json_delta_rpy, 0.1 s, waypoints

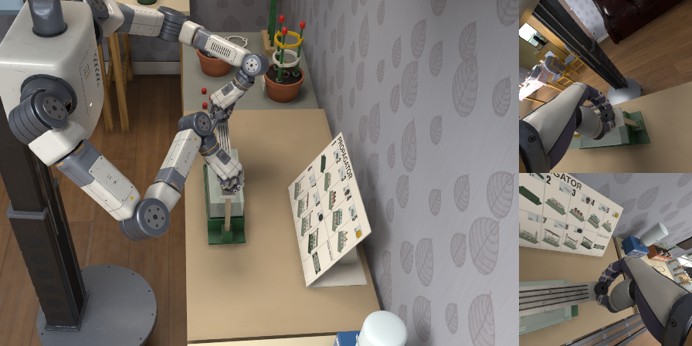R 490 -19 1038, 1 1 -100, 89 -45 0, 21, tips 14 27 124, 24 63 125, 7 62 125, -10 43 56, -22 42 51. L 447 295 1036, 0 0 -100, 92 40 0, 21, tips 16 -27 124, 24 -63 125, 6 -64 125, -11 -43 56, -22 -42 51. Camera 522 -1214 2295, 3 71 -71, 100 2 7

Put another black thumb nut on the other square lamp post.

{"right": {"position": {"x": -1.2, "y": 1.1, "z": 0.2}, "rotation": {"roll": -0.5, "pitch": 0.2, "yaw": -13.0}, "grip": 0.06, "thumb": {"thumb_x": 3.4, "thumb_y": 20.2, "thumb_z": -6.1}, "index": {"index_x": -2.1, "index_y": -11.5, "index_z": -3.8}, "middle": {"middle_x": -0.8, "middle_y": -6.9, "middle_z": -2.3}, "ring": {"ring_x": -0.1, "ring_y": 0.2, "ring_z": -0.2}, "little": {"little_x": 0.6, "little_y": -0.8, "little_z": 0.8}}, "left": {"position": {"x": 0.5, "y": 0.5, "z": 0.0}, "rotation": {"roll": 0.2, "pitch": 0.5, "yaw": -13.0}, "grip": 0.06, "thumb": {"thumb_x": 0.6, "thumb_y": -19.7, "thumb_z": -5.9}, "index": {"index_x": -1.5, "index_y": 9.0, "index_z": -2.9}, "middle": {"middle_x": -0.2, "middle_y": 9.7, "middle_z": -3.7}, "ring": {"ring_x": -0.2, "ring_y": -0.2, "ring_z": -0.3}, "little": {"little_x": 0.5, "little_y": 0.4, "little_z": 0.0}}}
